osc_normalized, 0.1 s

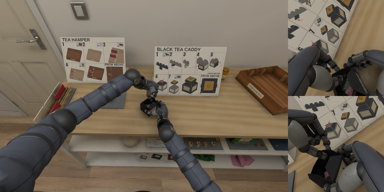R 587 29 45, 54 71 -45, 80 -60 0, 67, tips 15 6 124, 21 89 126, 4 88 126, -12 88 121, -28 86 109. L 621 28 84, -5 -7 -100, -79 61 -1, 2, tips 15 -35 124, 16 -59 126, 6 -43 74, -10 -40 66, -21 -39 60. Camera 128 10 640, 67 9 -74, 13 -99 0

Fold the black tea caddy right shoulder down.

[0.000, 0.000, 0.000, 0.000, 0.000, 0.000, -0.08, 0.000, 0.000, 0.000, 0.000, 0.000, 0.000, 0.000, 0.000, 0.000, 0.000, 0.000, 0.000, 0.000, 0.000, 0.000, -0.049, 0.039, 0.050, 0.000, 0.000, 0.000, 0.98, 0.000, 0.000, 0.000, 0.000, 0.000, 0.000, 0.000, 0.000, 0.000, 0.000, 0.000, 0.000, 0.000, 0.000, 0.000]
